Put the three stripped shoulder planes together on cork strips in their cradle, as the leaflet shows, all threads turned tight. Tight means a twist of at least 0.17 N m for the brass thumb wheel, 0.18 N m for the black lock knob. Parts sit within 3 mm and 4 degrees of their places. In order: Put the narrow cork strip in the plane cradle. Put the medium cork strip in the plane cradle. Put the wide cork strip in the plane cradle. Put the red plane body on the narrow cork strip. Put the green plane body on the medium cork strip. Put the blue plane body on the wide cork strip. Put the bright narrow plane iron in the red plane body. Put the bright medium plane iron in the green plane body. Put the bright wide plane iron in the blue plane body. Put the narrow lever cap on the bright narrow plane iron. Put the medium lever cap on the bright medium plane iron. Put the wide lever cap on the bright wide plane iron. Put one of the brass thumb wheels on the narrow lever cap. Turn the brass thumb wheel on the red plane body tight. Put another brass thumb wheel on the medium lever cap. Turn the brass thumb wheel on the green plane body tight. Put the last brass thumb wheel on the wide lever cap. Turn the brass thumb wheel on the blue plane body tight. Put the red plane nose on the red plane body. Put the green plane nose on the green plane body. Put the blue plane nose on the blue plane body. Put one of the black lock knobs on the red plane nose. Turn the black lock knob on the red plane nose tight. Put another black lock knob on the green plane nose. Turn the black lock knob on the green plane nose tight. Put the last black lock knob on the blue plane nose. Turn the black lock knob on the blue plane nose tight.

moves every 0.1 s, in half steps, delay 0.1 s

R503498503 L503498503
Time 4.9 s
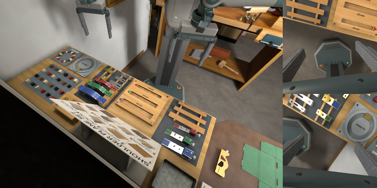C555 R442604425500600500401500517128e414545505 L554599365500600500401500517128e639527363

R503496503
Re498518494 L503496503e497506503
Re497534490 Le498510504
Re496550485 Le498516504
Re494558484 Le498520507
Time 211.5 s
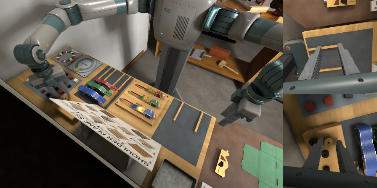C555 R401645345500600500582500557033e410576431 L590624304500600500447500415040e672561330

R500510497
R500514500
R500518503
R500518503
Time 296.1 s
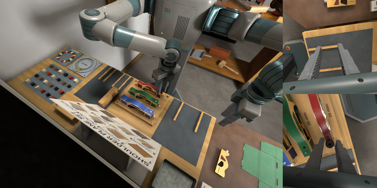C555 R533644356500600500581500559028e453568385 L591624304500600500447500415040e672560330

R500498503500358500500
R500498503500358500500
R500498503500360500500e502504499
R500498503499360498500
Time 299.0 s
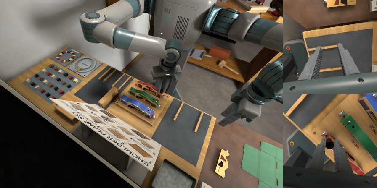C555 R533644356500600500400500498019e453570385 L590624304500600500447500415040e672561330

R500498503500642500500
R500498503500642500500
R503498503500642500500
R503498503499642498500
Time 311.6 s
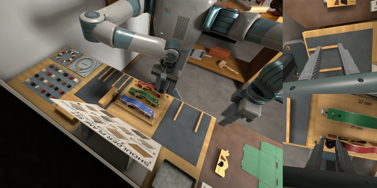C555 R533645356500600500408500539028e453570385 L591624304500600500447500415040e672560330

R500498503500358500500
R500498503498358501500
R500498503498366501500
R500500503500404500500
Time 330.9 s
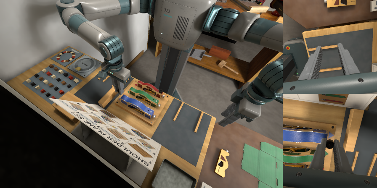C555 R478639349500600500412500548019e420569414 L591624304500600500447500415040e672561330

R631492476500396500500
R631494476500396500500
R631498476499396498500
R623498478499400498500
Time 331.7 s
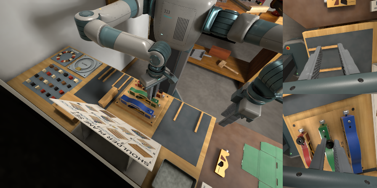C555 R519638341500600500420500439019e447571389 L591624304500600500447500415040e672561330

R532510494499474498500
R517508499500486500500
hold
hold
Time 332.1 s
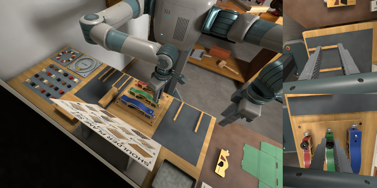C555 R525640340500600500431500427019e452572385 L591624304500600500447500415040e672561330

hold
R498506504498490501500
R498514504498480501500
R497516505500482500500
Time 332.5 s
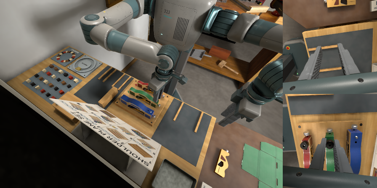C555 R525641340500600500434500425019e453573385 L591624304500600500447500415040e672561330

R498512504
R500508503
hold
R501502502
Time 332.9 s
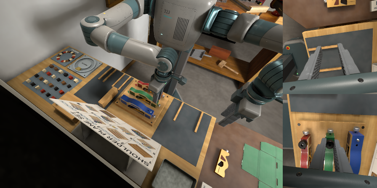C555 R525643340500600501438500421019e453574385 L591624304500600500447500415040e672561330

R500502503
hold
R498502504
hold
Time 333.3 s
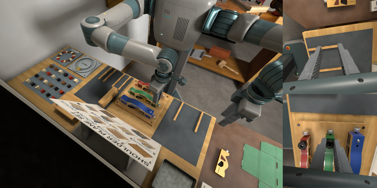C555 R525644340500600500438500421019e453575385 L591624304500600500447500415040e672561330

hold
hold
hold
R500498503500546500500
R500498503500592500500
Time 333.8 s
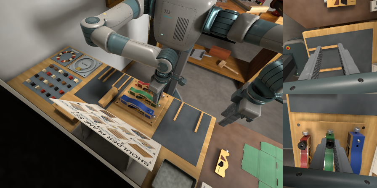C555 R525644340500600500438500422019e453575385 L591624304500600500447500415040e672561330

R500498503500628500500
R500498503500636500500
R500498503500638500500
R501498504500640500500
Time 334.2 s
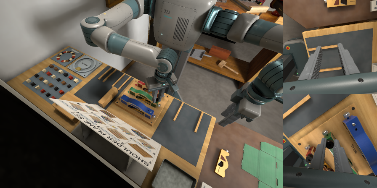C555 R525644340500600500402500482019e453575385 L591624304500600500447500415040e672561330

R501498504500640500500
R501498504500640500500
R501498504500640500500
R501498504500640500500
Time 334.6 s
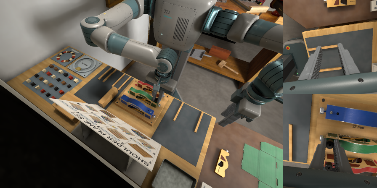C555 R525644340500600500421500561019e453575385 L590624304500600500447500415040e672561330

R503498503500640500500
R501498502500640500500
R501498502500642500500
R501498502500642500500
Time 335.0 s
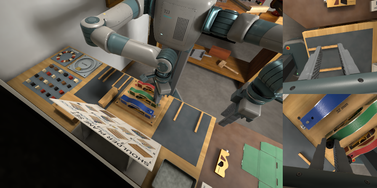C555 R525644340500600500492500600019e453575385 L590624304500600500447500415040e672561330

R501498502500640500500
R501498502500640500500
R501498502500640500500e500496500
R501498502500640500500
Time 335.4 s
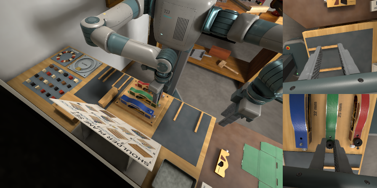C555 R525644340500600501569500573019e453575385 L591624304500600500447500415040e672561330

R501498502500640500500
R500498500500640500500
R500498500500642500500
R500498500500642500500
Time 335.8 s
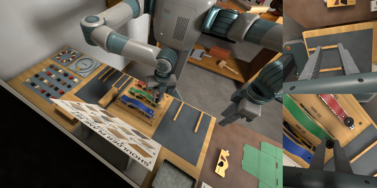C555 R525644340500600501600500498019e453574385 L591624304500600500447500415040e672561330

R500498500498642501500
R500498500498640501500
R500498500500640500500
R500498500500640500500e504494499
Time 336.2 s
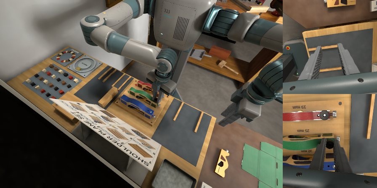C555 R525644340500600500565500424019e453574385 L591624304500600500447500415040e672561330

R498498501500640500500 Le496504498
R498498501500632500500
R498498501500594500500
R500498503500550500500
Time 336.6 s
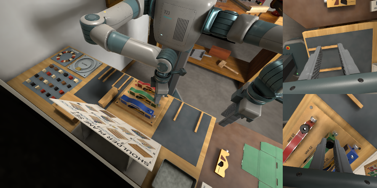C555 R525644340500600500491500400019e453572385 L591624304500600500447500415040e672562330

hold
hold
hold
R500498503500500500510
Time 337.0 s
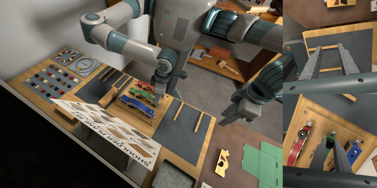C555 R525644340500600500477500403019e453572385 L591624304500600500447500415040e671561330

hold
hold
hold
R500498503500492500500
R500498503500454500500
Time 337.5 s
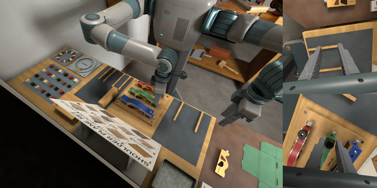C555 R525644340500600500477500403029e453572385 L591624304500600500447500415040e671561330

R500498503500408500500
R500498503500376500500
R500498503500362500500
R498500504499360498500
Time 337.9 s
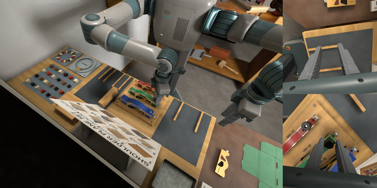C555 R525644340500600500520500402029e453572385 L591624304500600500447500415040e671561330

R498500504499358498500
R498500504500358500500
R500498503498358501500
R500498503498358501500
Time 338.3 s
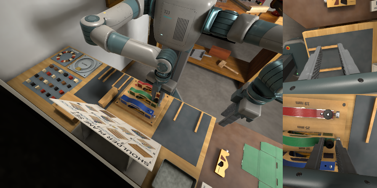C555 R525644340500600500586500449029e453574385 L591624304500600500447500415040e672561330

R500498503500358500500
R500498503500358500500
R500498503500358500500
R500498503499358498500
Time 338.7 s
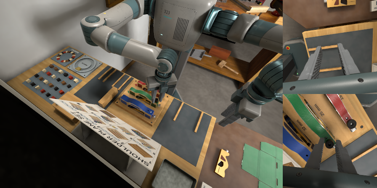C555 R525645340500600500595500531029e453574385 L591624304500600500447500415040e672561330

R500498503500358500500
R498498501500358500500
R498498501500358500500
R500498503500358500500
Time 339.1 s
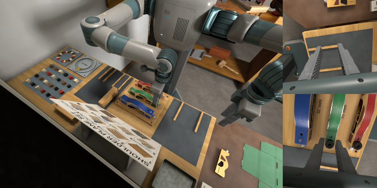C555 R525645340500600500540500592029e453575385 L591624304500600500447500415040e672561330

R500498503500358500500
R500498503500358500500
R500498503500358500500
R500498503500358500500
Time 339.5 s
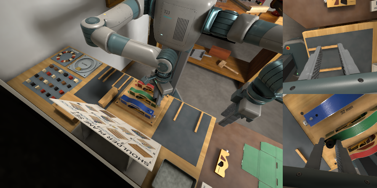C555 R525645340500600500458500591029e453575385 L591624304500600500447500415040e671561330

R500498503500358500500
R498498504500358500500
R498498504500358500500e500496500
R498498504500358500500
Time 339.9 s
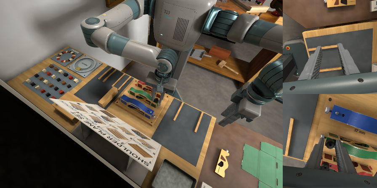C555 R525644340500600500404500528029e453576385 L591624304500600500447500415040e671561330

R500498503500366500500
R500498503500406500500
R500498503500450500500
hold
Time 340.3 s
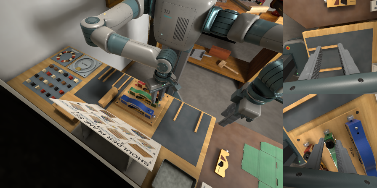C555 R525644340500600500412500453029e453575385 L591624304500600500447500415040e672561330

R500498503
hold
R500498503498502501471
hold
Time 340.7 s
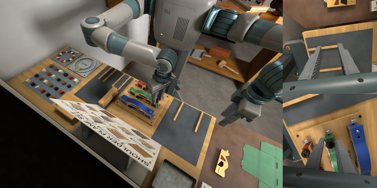C555 R525644340500600500415500447029e453575385 L591624304500600500447500415040e672561330

hold
R500498503500500500500
R500498503500508500500
R500498503500546500500
